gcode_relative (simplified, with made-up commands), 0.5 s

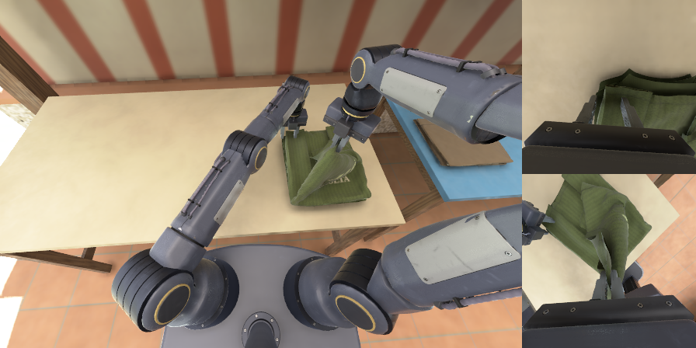R 402 -206 286, 0 0 -100, -65 -76 0, 6. L 633 -112 70, 1 0 -100, 7 -100 0, 44. Base. Camera 42 -1 732, 52 0 -86, 1 -100 0

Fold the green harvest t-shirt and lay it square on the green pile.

T1 G91 G1 X0.0 Y0.0 Z0.0 A0.0 B0.0 C0.0 S7.1
T2 G91 G1 X0.1 Y0.0 Z-4.5
